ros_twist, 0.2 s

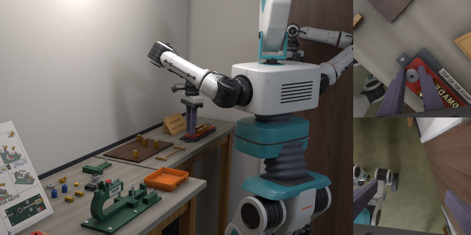R 280 -340 241, 0 0 -100, 0 -100 0, 128. L 446 93 48, 0 0 -100, 99 -16 0, 24. Base. Camera -1238 1365 632, 79 -56 -24, -57 -82 2

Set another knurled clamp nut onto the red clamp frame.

right_twist: {linear: {x: 0.000, y: 0.000, z: 0.000}, angular: {x: 0.00, y: 0.00, z: 0.00}}
right_gripper: {position: 0.128}
left_twist: {linear: {x: -0.001, y: 0.000, z: -0.031}, angular: {x: 0.00, y: 0.00, z: 0.00}}
left_gripper: {position: 0.000}
cmd_vel: {linear: {x: 0.000, y: 0.000}, angular: {z: 0.00}}
